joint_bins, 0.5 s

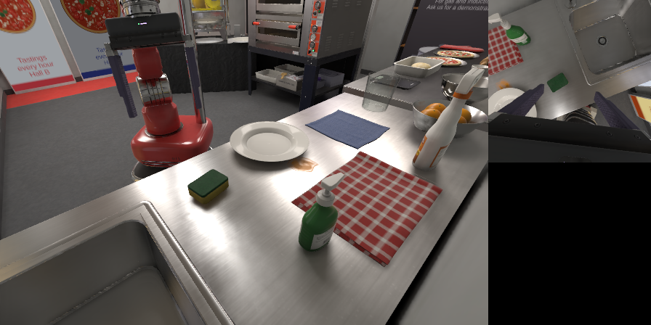R joints -29 5 91 0 70 14, 500 261 239, 22 11 -97, 26 -96 -5, 128. Camera 950 478 433, -80 -9 -59, -10 100 -2

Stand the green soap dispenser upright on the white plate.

102 149 131 122 69 122 255
